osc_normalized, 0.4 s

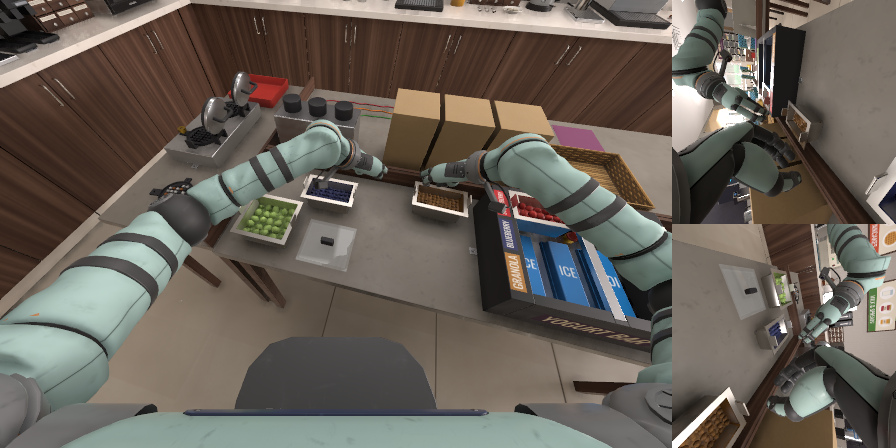R 532 -250 186, 49 -13 -86, 25 97 0, 14, tips 12 26 104, 18 53 105, 3 53 105. L 574 -89 186, 62 -17 -76, 25 97 0, 14, tips 13 -27 104, 20 -53 105, 6 -53 105. Base. Head 0 50. Camera 124 4 607, 56 0 -83, 0 -100 0

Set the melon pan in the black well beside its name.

[-0.017, 0.199, -0.028, -0.004, -0.026, 0.000, 0.41, 0.000, -0.027, 0.001, 0.000, 0.026, 0.000, -0.002, 0.033, 0.000, -0.018, 0.204, -0.026, 0.010, 0.027, 0.000, 0.39, 0.005, 0.039, 0.000, 0.000, -0.031, 0.000, 0.003, -0.027, 0.000, 0.000, 0.000, 0.000, 0.000, 0.000]
